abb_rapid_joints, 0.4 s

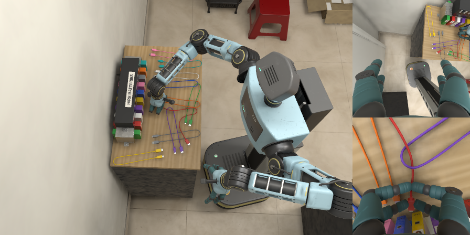R joints 43 56 -61 96 64 -81 -20, 458 -294 818, 0 0 -100, 57 82 0, 0, tips 19 -6 109, 19 7 109, -19 12 108, -19 -12 108. L joints 24 140 0 139 -35 53 -71, 344 227 1154, 29 -21 -93, -21 -97 15, 112, tips 19 66 131, 19 -66 131, -19 -66 131, -19 66 131. Torso joints 728. Base. Camera 522 477 2435, -8 -39 -92, -97 22 -1
T_ROB_R: MoveAbsJ [43.2,55.8,-61.3,96.3,64.2,-80.9,-19.5], vmax, fine, tool0;
T_ROB_R: g_MoveTo 0.0;
T_ROB_R: Set_thumb [18.6,-5.6,108.7];
T_ROB_R: Set_index [18.6,6.7,108.7];
T_ROB_R: Set_middle [-18.6,11.7,108.2];
T_ROB_R: Set_ring [-18.6,-12.2,108.2];
T_ROB_L: MoveAbsJ [23.6,140.1,0.4,139.5,-35.2,53.2,-71.2], vmax, fine, tool0;
T_ROB_L: g_MoveTo 111.7;
T_ROB_L: Set_thumb [18.6,66.1,131.0];
T_ROB_L: Set_index [18.6,-66.1,131.0];
T_ROB_L: Set_middle [-18.6,-66.1,131.0];
T_ROB_L: Set_ring [-18.6,66.1,131.0];
Set_torso [728.3];
Set_base [0.0,0.0,0.0];

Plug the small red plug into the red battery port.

T_ROB_R: MoveAbsJ [48.9,46.9,-66.0,94.1,60.8,-83.2,-24.9], vmax, fine, tool0;
T_ROB_R: g_MoveTo 0.1;
T_ROB_R: Set_thumb [18.6,0.1,104.7];
T_ROB_R: Set_index [18.6,-2.0,102.8];
T_ROB_R: Set_middle [-18.6,4.3,103.6];
T_ROB_R: Set_ring [-18.6,-4.5,103.5];
T_ROB_L: MoveAbsJ [23.6,140.1,0.5,139.4,-35.1,53.3,-71.2], vmax, fine, tool0;
Set_torso [727.5];
